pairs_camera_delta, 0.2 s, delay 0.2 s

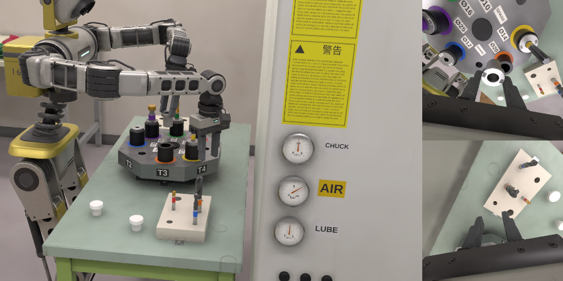R -8 39 1509, -5 93 37, -75 21 -62, 36. L -140 -95 1719, -21 95 24, 60 31 -73, 42. Base. Camera 767, 5 -93 -36

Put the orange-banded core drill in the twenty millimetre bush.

R: position x=-21 y=+28 z=-49 rotation rx=-0.1 ry=+0.0 rz=+0.1 | L: position x=-4 y=+36 z=-38 rotation rx=-0.3 ry=+0.0 rz=-0.2 grip=-10 | base forward=+0 left=+0 turn_left=+0.0
